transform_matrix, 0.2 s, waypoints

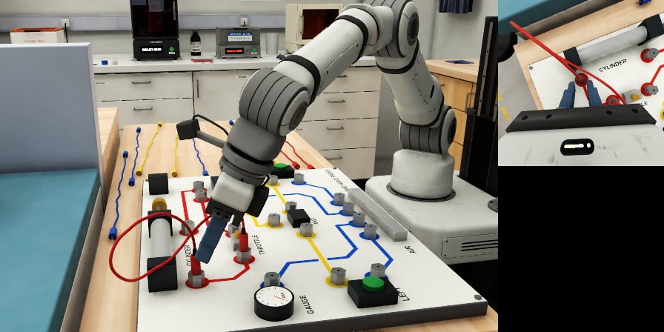R 642 448 79, 39 -11 -91, -27 -96 0, 22. Base. Camera 701 1074 402, -18 -93 -31, -98 19 0
matrix: 0.880 -0.272 0.390 0.642 -0.251 -0.962 -0.107 0.448 0.404 -0.004 -0.915 0.079; gripper: 0.022
base: 0.000 0.000 0.000

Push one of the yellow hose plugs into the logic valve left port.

matrix: 0.883 -0.288 0.370 0.629 -0.272 -0.958 -0.097 0.452 0.383 -0.015 -0.924 0.117
